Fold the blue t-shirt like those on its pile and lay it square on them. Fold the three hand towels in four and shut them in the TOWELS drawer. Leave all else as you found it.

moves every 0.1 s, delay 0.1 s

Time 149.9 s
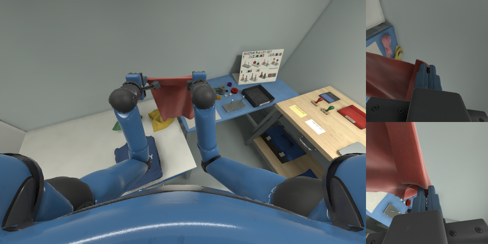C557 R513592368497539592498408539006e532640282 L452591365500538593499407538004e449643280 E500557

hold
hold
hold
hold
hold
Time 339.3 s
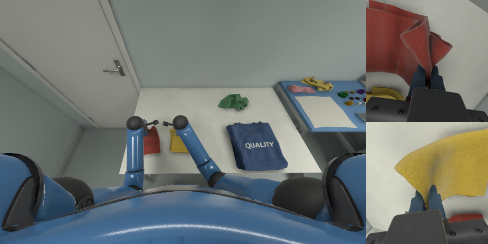C557 R495678344500594534501534406012e538648262 L437678342494594534483466592012e445652248 E500557

R501480501508500500500 L501481501509501502500
R500477501510500500500 L500478501510501502500
R501475501511500500500 L500474502512501502500
R501472502512500500500 L500472502513502502500
R501469503513500500500 L500470503514502502500
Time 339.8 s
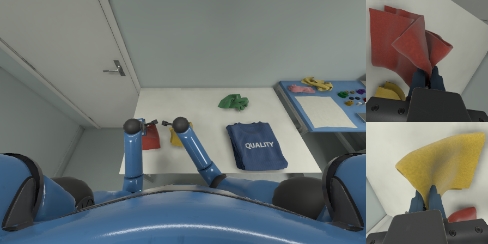C557 R495667344499588548501548412012e540649259 L438667343492587549486450585012e445652242 E500557

R501468503513500500500 L500469503514502502500
R501468503513500500500 L500467504514502501500
R501468504513500500500 L500467505514502501500
R501469506513500500500 L500469507513502502500
R502470507513500500500 L500470508513502502500
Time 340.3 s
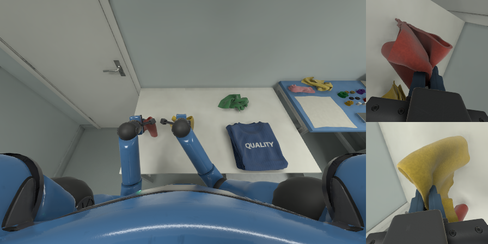C557 R496649346499574567501567426012e540650256 L438650345492571570490430571012e445652237 E500557

R502472507512500500500 L500472509512502501500
R502475506510500500500 L500475509511502501500
R501478506509500500500 L500478509510502501500
R501481506508500500500 L500481507508502501500
R501484505507500500500 L500484506507501501500
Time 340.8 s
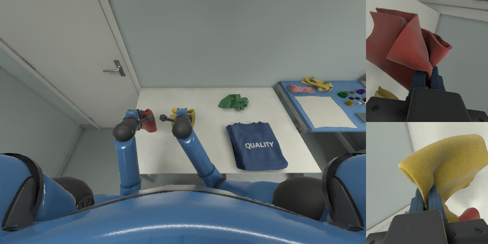C557 R497635350499560580501580440012e539650256 L438635349493556583495417555012e445652238 E500557

R501487504506500500500 L500486505506501501500
R501489503505500500500 L500488504506501500500
R501491502504500500500 L500490503505501500500
R501494501503500500500 L500494502
hold
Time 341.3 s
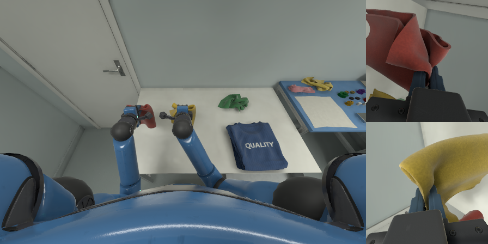C557 R497629352499552585500585448012e539650257 L438628352494547588496412547011e445652239 E500557

hold
hold
hold
hold
hold
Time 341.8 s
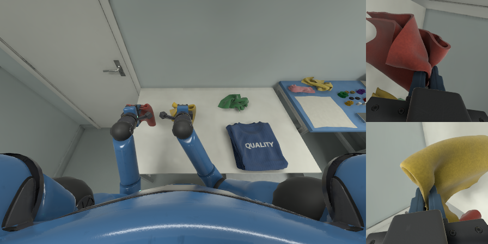C557 R497628352499552586500586448012e539650257 L438628352494547588497412547011e445652240 E500557

hold
hold
hold
hold
hold
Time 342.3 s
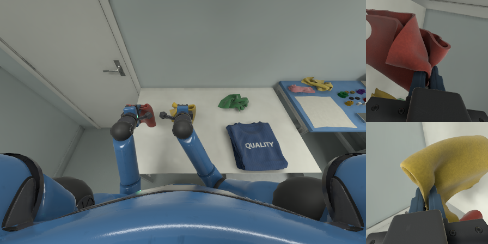C557 R497628352499552586500586448012e539650257 L438628352494547588497412547011e445652240 E500557

hold
hold
hold
hold
hold
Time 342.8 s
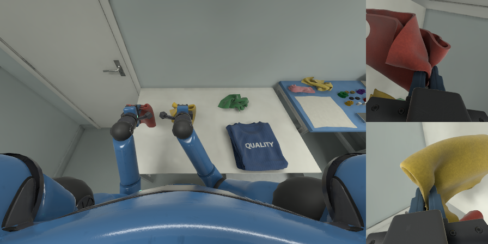C557 R497628352499552586500586448012e539650257 L438628352494547588497412547011e445652240 E500557

hold
hold
hold
hold
hold
